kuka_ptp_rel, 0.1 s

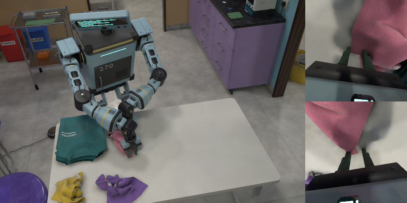R joints 92 12 -94 49 79 -73 -138, 618 -140 817, 5 -3 -100, 5 100 -3, 34. L joints 83 -4 -88 69 65 -85 53, 455 -82 818, 0 0 -100, -34 -94 0, 34. Torso joints 467. Base. Camera 1676 -516 2172, -68 34 -65, 48 88 -5

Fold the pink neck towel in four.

R: PTP_REL {A1 0.03, A2 0.01, A3 -0.08, A4 -0.06, A5 -0.14, A6 -0.02, A7 -0.05}
R: GRIP(29.4)
L: PTP_REL {A1 -0.05, A2 0.26, A3 0.20, A4 0.33, A5 0.09, A6 0.23, A7 -0.13}
L: GRIP(28.0)
